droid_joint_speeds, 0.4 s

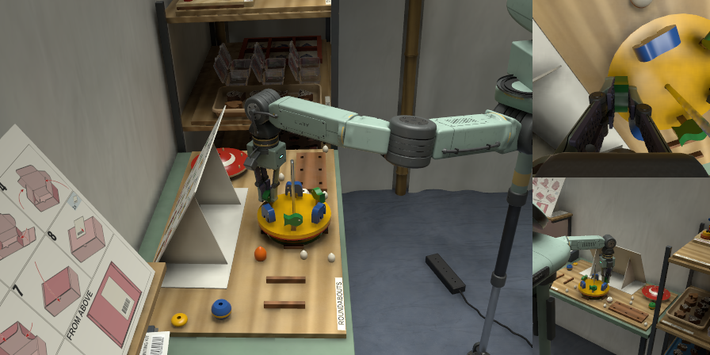R joints -30 102 94 76 77 90 -96, 824 -86 100, 0 1 -100, -77 64 1, 15. Torso joints 608. Base. Camera 935 1151 916, -7 -85 -53, -99 12 -6

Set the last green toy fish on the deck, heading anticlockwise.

[0.00, 0.00, 0.00, 0.00, 0.00, 0.00, 0.00, 0.94, 0.000, 0.000, 0.000, 0.000]
